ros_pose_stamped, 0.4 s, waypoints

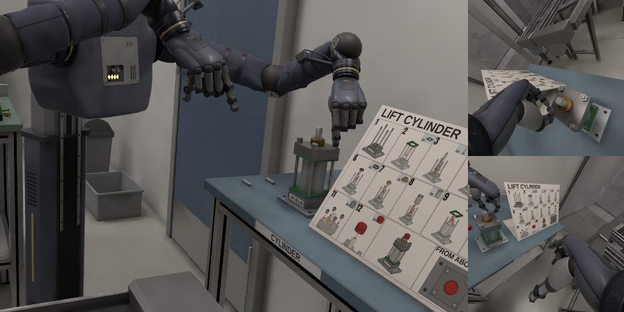R 467 -109 254, 1 26 -97, 100 -5 0, 72, tips 15 -12 123, 15 106 124, 6 44 74, -10 40 66, -21 39 60. L 632 163 173, 4 2 -100, -47 88 0, 7, tips 16 -32 124, 16 -62 125, 7 -45 63, -11 -42 56, -22 -42 51. Base. Camera 1055 -957 427, -51 82 -26, 84 54 9
right_pose: {position: {x: 0.4671, y: -0.1086, z: 0.2540}, orientation: {x: -0.719, y: -0.683, z: -0.095, w: 0.089}}
right_gripper: {position: 0.0718}
right_thumb: {thumb_x: 0.0151, thumb_y: -0.0123, thumb_z: 0.1230}
right_index: {index_x: 0.0155, index_y: 0.1055, index_z: 0.1238}
right_middle: {middle_x: 0.0059, middle_y: 0.0435, middle_z: 0.0741}
right_ring: {ring_x: -0.0101, ring_y: 0.0403, ring_z: 0.0661}
right_little: {little_x: -0.0211, little_y: 0.0386, little_z: 0.0599}
left_pose: {position: {x: 0.6317, y: 0.1629, z: 0.1731}, orientation: {x: -0.241, y: 0.970, z: 0.005, w: 0.023}}
left_gripper: {position: 0.0071}
left_thumb: {thumb_x: 0.0156, thumb_y: -0.0315, thumb_z: 0.1237}
left_index: {index_x: 0.0160, index_y: -0.0624, index_z: 0.1252}
left_middle: {middle_x: 0.0066, middle_y: -0.0448, middle_z: 0.0627}
left_ring: {ring_x: -0.0105, ring_y: -0.0424, ring_z: 0.0562}
left_little: {little_x: -0.0219, little_y: -0.0416, little_z: 0.0512}
base: {forward: 0.0000, left: 0.0000, turn_left: 0.000}

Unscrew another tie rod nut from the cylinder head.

right_pose: {position: {x: 0.4673, y: -0.1085, z: 0.2539}, orientation: {x: -0.719, y: -0.683, z: -0.095, w: 0.090}}
right_gripper: {position: 0.0717}
right_thumb: {thumb_x: 0.0149, thumb_y: -0.0120, thumb_z: 0.1231}
right_index: {index_x: 0.0154, index_y: 0.1056, index_z: 0.1240}
right_middle: {middle_x: 0.0059, middle_y: 0.0434, middle_z: 0.0747}
right_ring: {ring_x: -0.0102, ring_y: 0.0406, ring_z: 0.0659}
right_little: {little_x: -0.0214, little_y: 0.0389, little_z: 0.0606}
left_pose: {position: {x: 0.6316, y: 0.1630, z: 0.1709}, orientation: {x: 0.153, y: 0.988, z: -0.005, w: 0.030}}
left_gripper: {position: 0.0081}
left_thumb: {thumb_x: 0.0156, thumb_y: -0.0306, thumb_z: 0.1238}
left_index: {index_x: 0.0159, index_y: -0.0631, index_z: 0.1251}
left_middle: {middle_x: 0.0066, middle_y: -0.0436, middle_z: 0.0690}
left_ring: {ring_x: -0.0105, ring_y: -0.0408, ring_z: 0.0614}
left_little: {little_x: -0.0214, little_y: -0.0393, little_z: 0.0558}
base: {forward: 0.0000, left: 0.0000, turn_left: -0.001}
